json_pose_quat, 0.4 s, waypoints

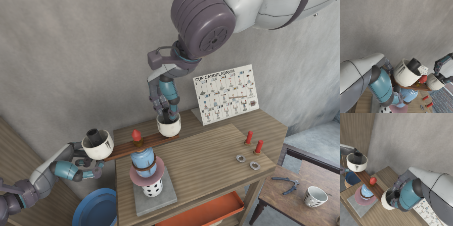R 689 -40 393, -5 0 -100, 100 3 -5, 21, tips 22 36 153, 35 77 155, 9 79 154. L 748 165 291, -25 -89 -37, -96 27 -1, 19, tips 24 -30 134, 25 -84 136, 9 -55 78. Camera 374 142 652, 69 -41 -59, -57 -81 -10
{"right": {"position": [0.689, -0.040, 0.393], "rotation": [0.017, -0.698, -0.716, 0.015], "gripper": 0.021, "thumb": [0.022, 0.036, 0.153], "index": [0.035, 0.077, 0.155], "middle": [0.009, 0.079, 0.154]}, "left": {"position": [0.748, 0.165, 0.291], "rotation": [0.446, 0.498, -0.661, 0.340], "gripper": 0.019, "thumb": [0.024, -0.030, 0.134], "index": [0.025, -0.084, 0.136], "middle": [0.009, -0.055, 0.078]}}

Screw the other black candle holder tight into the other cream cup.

{"right": {"position": [0.689, -0.041, 0.393], "rotation": [0.008, -0.820, -0.572, 0.017], "gripper": 0.007, "thumb": [0.022, 0.045, 0.151], "index": [0.033, 0.072, 0.153], "middle": [0.009, 0.075, 0.153]}, "left": {"position": [0.749, 0.165, 0.291], "rotation": [0.445, 0.499, -0.660, 0.342], "gripper": 0.005, "thumb": [0.025, -0.039, 0.130], "index": [0.028, -0.073, 0.131]}}
